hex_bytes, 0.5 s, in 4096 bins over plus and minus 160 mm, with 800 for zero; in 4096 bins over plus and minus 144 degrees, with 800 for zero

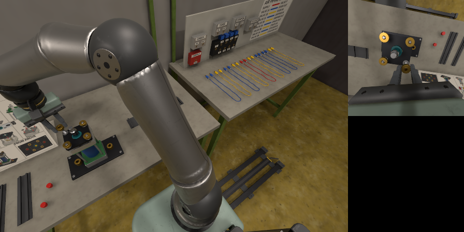R -414 450 312, -1 100 0, -68 0 -74, 23. Base. Camera 678, 0 78 63, 100 0 0

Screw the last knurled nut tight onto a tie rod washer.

8037FE8C1800800800FF0800800800
